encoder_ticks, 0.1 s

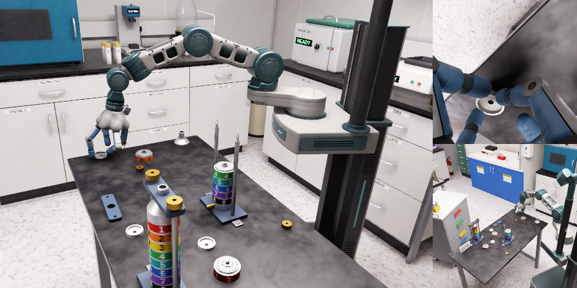R joints 18 -27 64 58 -4 47 -101, 769 51 16, 17 8 -98, -40 92 0, 47, tips 0 -33 128, -4 0 147, 0 33 127, -58 0 158. Torso joints 579. Base. Camera 539 1201 573, -11 -90 -42, -99 11 4
2252,1746,2772,2713,2000,2587,893,47,0,-33,128,-4,0,147,0,33,127,-58,0,158,579,0,0,2048

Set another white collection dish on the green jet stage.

2266,1718,2716,2765,2003,2591,904,47,0,-33,128,-7,0,145,0,33,127,-52,0,158,579,0,0,2048
